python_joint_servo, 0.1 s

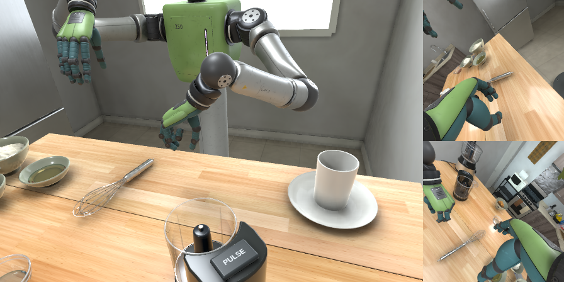R joints 95 21 -67 89 70 -87 40, 588 0 313, 0 0 -100, 90 43 0, 96, tips 15 -12 123, 21 106 124, 4 106 125, -13 107 122, -28 104 102. L joints 54 41 -34 90 87 -90 -41, 560 216 130, 0 0 -100, -24 97 0, 30, tips 15 -24 124, 24 -69 125, 6 -70 125, -10 -40 66, -21 -39 59. Camera 1043 566 484, -75 -42 -51, -45 89 -7
right.servo_j([1.665, 0.369, -1.174, 1.559, 1.224, -1.515, 0.695])
right.gripper.move(0.096)
right.move_thumb(0.015, -0.012, 0.123)
right.move_index(0.021, 0.106, 0.124)
right.move_middle(0.004, 0.106, 0.125)
right.move_ring(-0.013, 0.107, 0.122)
right.move_little(-0.028, 0.104, 0.102)
left.servo_j([0.939, 0.721, -0.596, 1.578, 1.513, -1.570, -0.722])
left.gripper.move(0.030)
left.move_thumb(0.015, -0.024, 0.124)
left.move_index(0.024, -0.069, 0.125)
left.move_middle(0.006, -0.070, 0.125)
left.move_ring(-0.010, -0.040, 0.066)
left.move_little(-0.021, -0.039, 0.059)

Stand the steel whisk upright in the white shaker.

left.servo_j([0.982, 0.615, -0.665, 1.520, 1.493, -1.557, -0.766])
left.gripper.move(0.033)
left.move_thumb(0.015, -0.023, 0.124)
left.move_index(0.024, -0.070, 0.125)
left.move_middle(0.006, -0.071, 0.125)
left.move_little(-0.021, -0.039, 0.060)
